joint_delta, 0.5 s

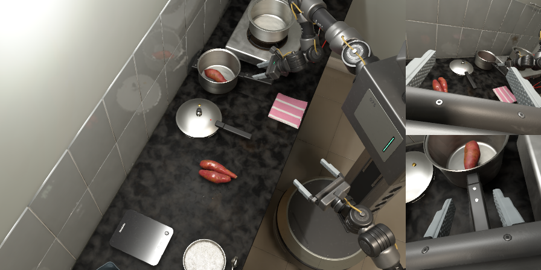R joints 58 85 -148 134 81 -57 -115, 280 -574 996, 57 -48 -67, -64 -77 0, 60. L joints 49 50 -37 142 -37 -6 -88, 420 75 1313, 28 -95 -10, -96 -29 4, 110. Torso joints 886. Camera 992 525 2666, -19 -45 -87, -94 35 2

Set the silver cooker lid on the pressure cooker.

R449500602410315502668500 L503499500501499499503500 T499
